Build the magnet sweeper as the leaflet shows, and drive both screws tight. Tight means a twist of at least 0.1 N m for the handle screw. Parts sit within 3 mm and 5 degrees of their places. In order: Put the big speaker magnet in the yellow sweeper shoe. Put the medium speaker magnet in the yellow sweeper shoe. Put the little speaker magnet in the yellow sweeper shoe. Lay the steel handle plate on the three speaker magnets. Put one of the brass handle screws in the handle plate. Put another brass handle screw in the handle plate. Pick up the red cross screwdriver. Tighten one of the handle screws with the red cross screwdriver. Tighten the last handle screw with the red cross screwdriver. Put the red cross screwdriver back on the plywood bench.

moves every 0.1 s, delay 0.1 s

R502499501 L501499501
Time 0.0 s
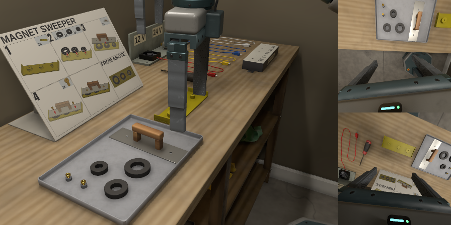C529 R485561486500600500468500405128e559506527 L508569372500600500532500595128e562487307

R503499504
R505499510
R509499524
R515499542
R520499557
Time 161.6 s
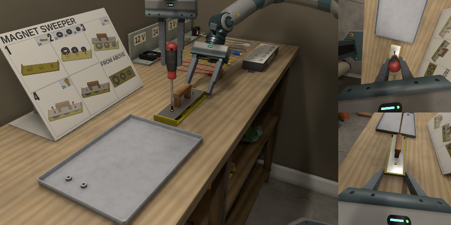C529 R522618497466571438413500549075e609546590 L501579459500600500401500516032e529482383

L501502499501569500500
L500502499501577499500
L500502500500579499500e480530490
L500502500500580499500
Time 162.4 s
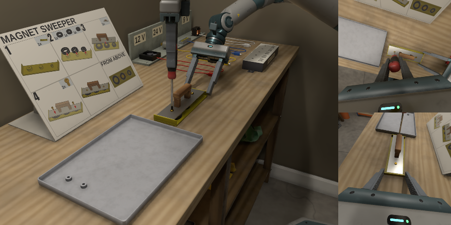C529 R522618497466571438413500549075e609546590 L501579459500600499521501598032e520496378

L501502499500581499500e488526496
L501502499500581499500
L501502499500581499500e490523497
L502502498501580500500
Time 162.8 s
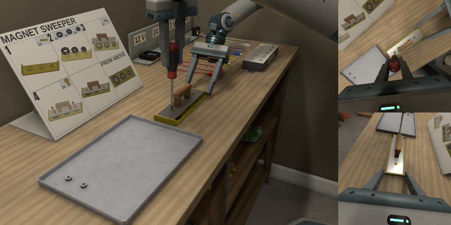C529 R522618497466571438413500549075e609546590 L501579459500600499590501544032e516504376

L502502498501579500500e492521497
L501502498501578500500
L501502498500577499500e493520499
L501502498500577499500
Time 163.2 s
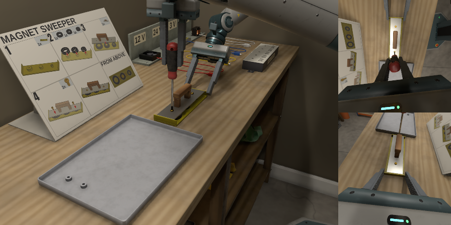C529 R522618497466571438413500549075e609546590 L501579459499600500591500459032e514510375

L501502498500576499500e494517499
L501502498500576500500
L501502498501576499500
L500502498500577499500e494520500
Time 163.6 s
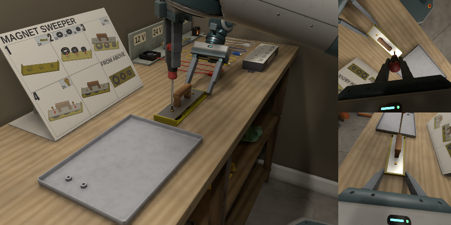C529 R522618497466571438413500549075e609546590 L501579459499600500530500405032e512514375

L500499498501561499500
L500495498
L501493499501500500500
L501492499500466500500e503490502
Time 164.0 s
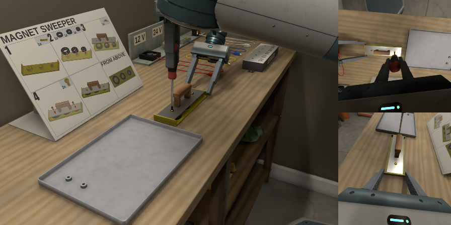C529 R522618497466571438413500549075e609546590 L501579459500600500472500404032e511519374

L501494500500443500500e504486503
L501496500500431500500e505484503
L501497500500427500500e505485503
L501499499500426500500
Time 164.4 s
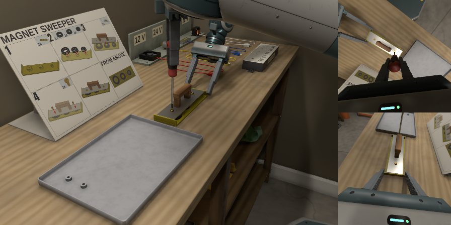C529 R522618497466571438413500549075e609546590 L501578459500600500530500405032e512515374

L501499499500425500500e505485504
L500499499500424500500
L500498499500423500500e506483505
L500499499500422500500
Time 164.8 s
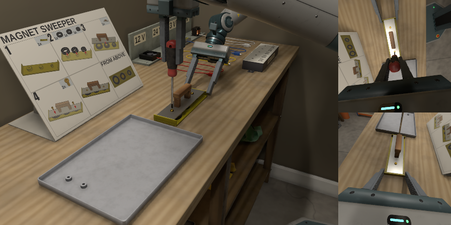C529 R522618497466571438413500549075e609546590 L501578459500600500591500459032e514510375

L500499499500422500500e507482505
L500499499500421500500
L500499499500421500500e509481506
L501499499500421500500
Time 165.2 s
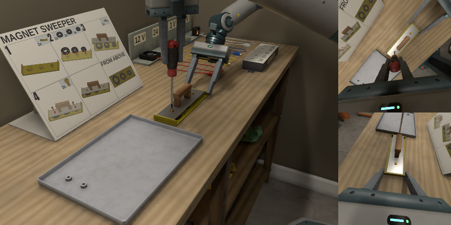C529 R522618497466571438413500549075e609546590 L501578459500600500589500545032e516504376

L500499499500421500500e510480506
L500498498500421500500
L500499498500421500500e511479507
L501499498500421500500
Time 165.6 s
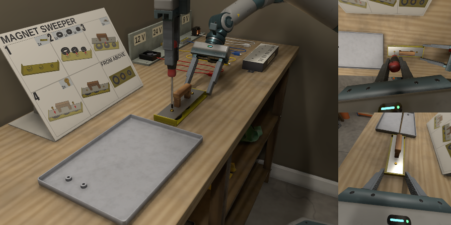C529 R522618497466571438413500549075e609546590 L501578459500600500521500598032e519497377

L501499498500421500500e514477509
L501499498500422500500
L501499498500422501500
L501499498500421501500e518476514
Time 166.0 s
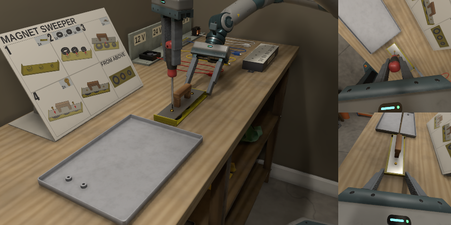C529 R522618497466571438413500549075e609546590 L501578459501600500438501578032e524489379

L501499498500430501500
L501501498500453500500
L501503498501476500500
L500505498
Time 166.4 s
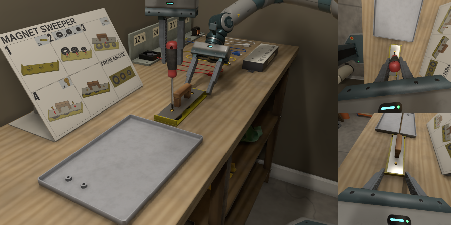C529 R522618497466571438413500549075e609546590 L501578459500600500402500520032e529482383

L500505498
L501503499500499500500
hold
hold
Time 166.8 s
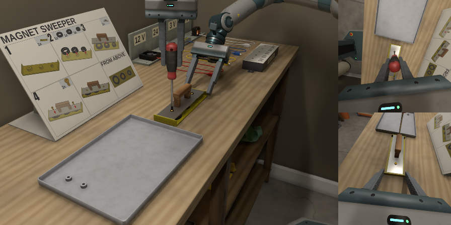C529 R522618497466571438413500549075e609546590 L501579459500600500401500515032e529482383

hold
L501502499500525500500e491511497
L501502499500550500500e485519493
L500502499501569499500
